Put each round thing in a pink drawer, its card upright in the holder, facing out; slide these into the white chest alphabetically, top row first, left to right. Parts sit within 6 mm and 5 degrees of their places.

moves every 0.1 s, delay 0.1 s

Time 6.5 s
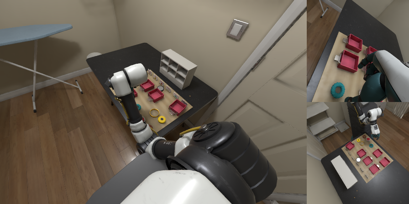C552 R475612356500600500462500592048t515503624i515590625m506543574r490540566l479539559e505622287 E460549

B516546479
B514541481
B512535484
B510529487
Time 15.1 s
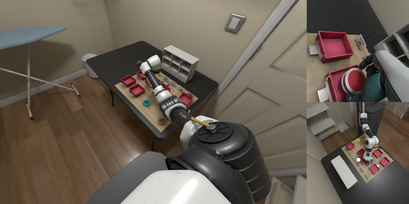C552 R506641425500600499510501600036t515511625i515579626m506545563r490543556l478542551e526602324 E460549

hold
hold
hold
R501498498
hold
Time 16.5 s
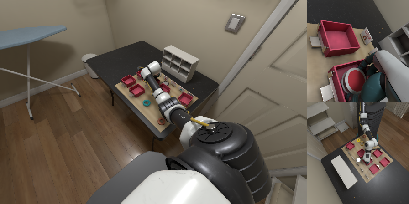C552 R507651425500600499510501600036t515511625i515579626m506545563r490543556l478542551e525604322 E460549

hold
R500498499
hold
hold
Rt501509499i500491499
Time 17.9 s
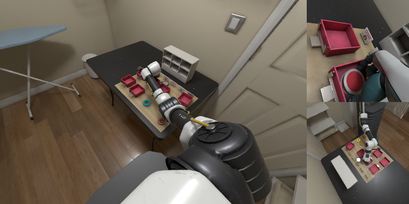C552 R507650425500600499510501600042t515507625i515584626m506545563r490543556l478542551e525604322 E460549

R506459498500497500500m500498506r500498504l500498504
R517470497500491500500m500498507r500497505l501497504
R527487496499486500500t500495500i500506500m500499507r500499506l501499505
R533499497500483500500t500495500m500500506
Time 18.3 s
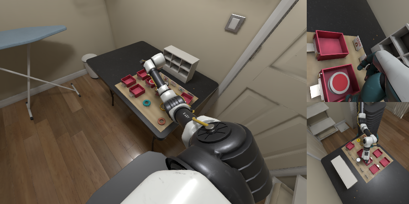C552 R512636425501600500500500600041t515508625i515585626m506543569r490541560l478539554e532603324 E460549

R533504497500483500500r500500504l500500502
R533505496500483501500l500500502
R531504496500483501500r500500502
R528504497500485500500r500500502l500500502
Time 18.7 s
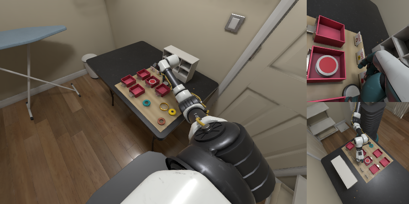C552 R526639423501600499475501597048t515503625i515590626m506543574r490540565l478539558e550602323 E460549

R523502497500488500500
R513500497
hold
R500498499
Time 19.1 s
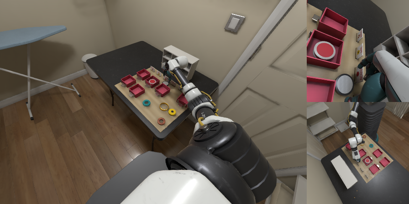C552 R534640423501600499461501592048t515503625i515590626m506543574r490540566l478539559e559598322 E460549

R500498499
R500500499
R500508499501499500500
R500516499501499501500
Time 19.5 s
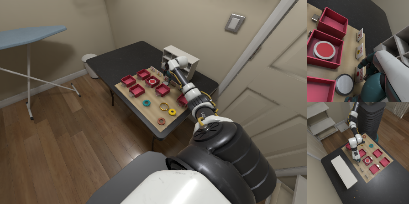C552 R534641423501600500461501592048t515503625i515590626m506543574r490540566l478539559e559598323 E460549

R500522498
R500524498
R500520498
R500513499
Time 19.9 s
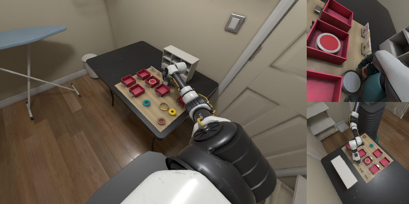C552 R534652423500600500461500592048t515503625i515590626m506543574r490540566l478539559e557600322 E460549

R500505498
hold
R500498498
Rt500503500i500497500r500500499
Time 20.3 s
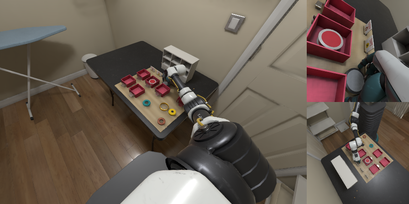C552 R534654423500600500461500592049t515503625i515591626m506543574r490540566l478539559e555601322 E460549

Rt500508500i500493500m500500498r500500498l501500499
Rt501512500i501488500m500500497r500500497l501500497
Rt501512500i501488500m500500497r500500497
Rt500512499i501489499m500500497r500500497
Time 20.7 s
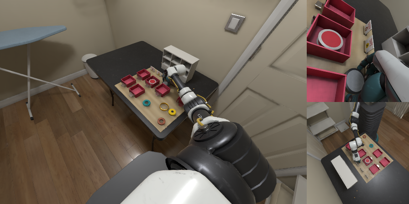C552 R534654423500600500461500592037t516511625i515583626m506543572r490540564l479539557e555601322 E460549

Rt500512499i501489499m500500497r500500497l501500498
Rm500500497r500500497l501501498
Rt500512499i500488499m500500497r500500497l500501498
Rm500500497r500500497l500500498
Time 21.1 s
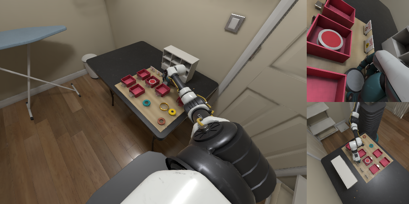C552 R534654423500600500461500592033t516514625i516581625m506543568r490540561l479540555e555601322 E460549

R500497499m500500497l500500498
R500487499m500500497r500501497l500501498
R501476499500501500500
R504472499501506500500
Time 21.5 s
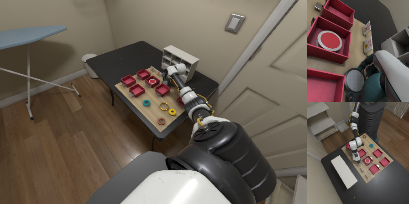C552 R534651423500600500461500592033t515514625i515580625m506543564r491541557l479541552e556601322 E460549

R507476499500512500500m500501499r499501499l500501499
R509482500500516500500
R509488500500517500500
R509493499500518500500m500501499r500502499
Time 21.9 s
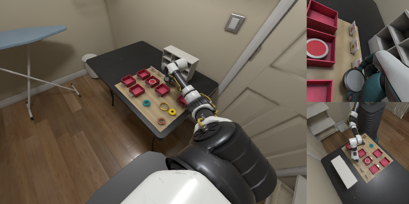C552 R537643424500600500479500598034t515514625i515580625m506544563r490542556l478542551e560600321 E460549

R509495500500518500500
R509497500500518500500
R509497500500517500500
R509497500500517499500
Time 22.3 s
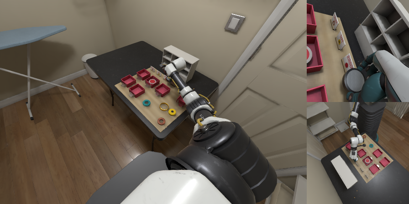C552 R542642424499600500506500600034t515514625i515580625m506545562r490543556l478542551e558601321 E460549

R509497500500518499500
R509497499500518500500
R510497500500517500500
R510497500500517500500
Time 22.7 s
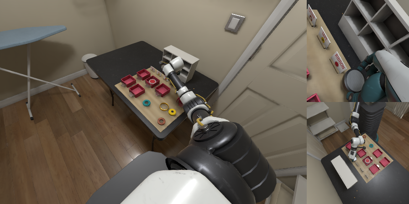C552 R546641425499600500532500595034t515514625i515580625m506545562r490543556l478542551e555602321 E460549

R509497500500518499500
R509497500500518499500
R509497500500517500500
R509497499500516500500
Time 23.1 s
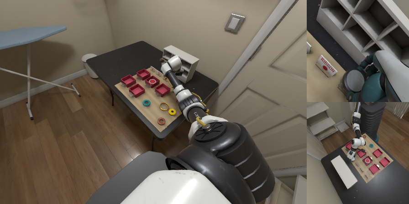C552 R550641425500600500556500583034t515514625i515580625m506545562r490543556l478542551e549601324 E460549

R508497499500514499500
R504497499500508499500
hold
hold
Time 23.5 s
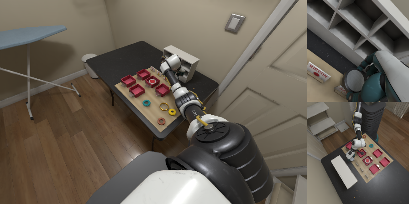C552 R553641426500600500569500572034t515514625i515580625m506545562r490543556l478542551e545598326 E460549

hold
B501502498
B505508492
B511516483
B516523474
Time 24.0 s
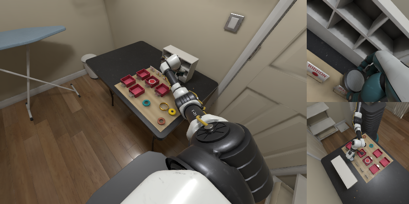C552 R552641426500600500569500572034t515514625i515580625m506545562r490543556l478542551e543598326 E460549

B522530466
B527537459
B531543453
B534547448
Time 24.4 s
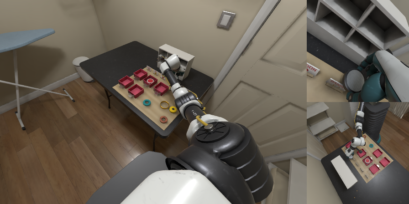C552 R552641426500600500569500572034t515514625i515580625m506545562r490543556l478542551e543599326 E460549

B537549443
B539551441
B541554439
B541554439
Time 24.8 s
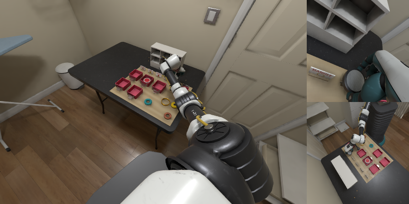C552 R552641426500600500569500572034t515514625i515580625m506545562r490543556l478542551e543598326 E460549

B540552440
B537550443
B535547447
B532543451
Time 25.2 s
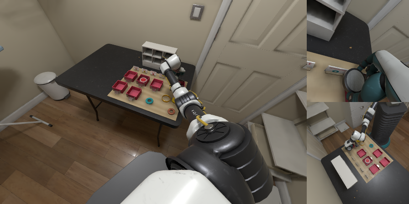C552 R553641426500600500569500572034t515514625i515580625m506545562r490543556l478542551e545598327 E460549

B528538457
B523532464
B518525472
B512517480
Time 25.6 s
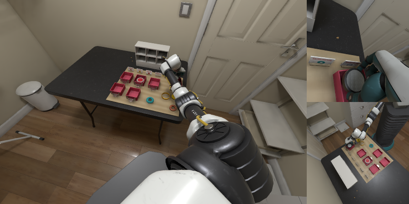C552 R553641426500600500569500572034t515514625i515580625m506545562r490543556l478542551e546598327 E460549

B506510489
R501498498
hold
hold
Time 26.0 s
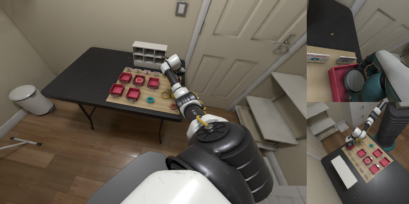C552 R554641426500600500569500572034t515514625i515580625m506545562r490543556l478542551e546598327 E460549

hold
hold
hold
hold
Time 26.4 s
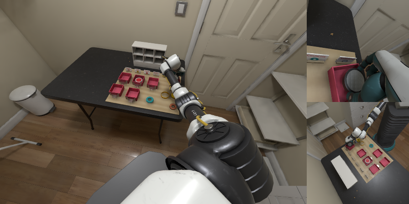C552 R553641426500600500569500572034t515514625i515580625m506545562r490543556l478542551e545599326 E460549

hold
R502505499
R504513500500501500500
R502519500
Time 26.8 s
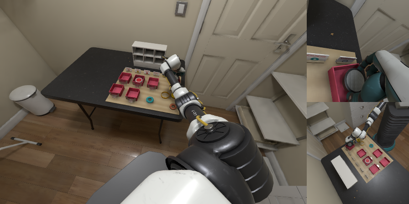C552 R553642426500600500569500572034t515514625i515580625m506545562r490543556l478542551e544599327 E460549

R501521499
R500517498
R499511498
R500505497t499512498i502488499
